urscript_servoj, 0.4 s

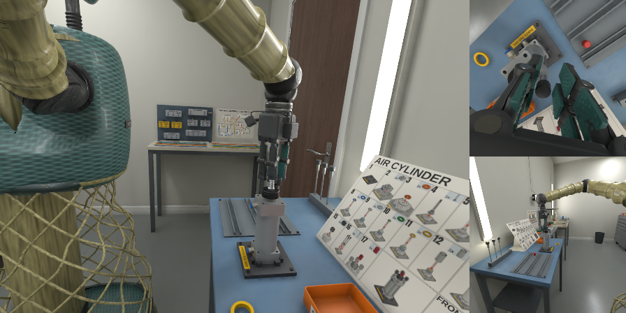R joints 133 60 42 115 104 74 -81, 651 -366 220, 0 0 -100, 81 58 0, 26. Torso joints 711. Base. Camera 471 -862 376, 16 96 -22, 99 -15 6
servoj([2.3127, 1.0548, 0.7379, 2.0089, 1.8174, 1.2931, -1.4178])
rq_move(196)
set_torso([0.711])
set_base([0.000, 0.000, 0.0000])

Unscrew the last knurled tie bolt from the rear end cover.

servoj([2.3193, 1.0426, 0.7250, 2.0002, 1.8304, 1.2816, -1.2352])
rq_move(176)
set_base([0.000, 0.000, 0.0001])
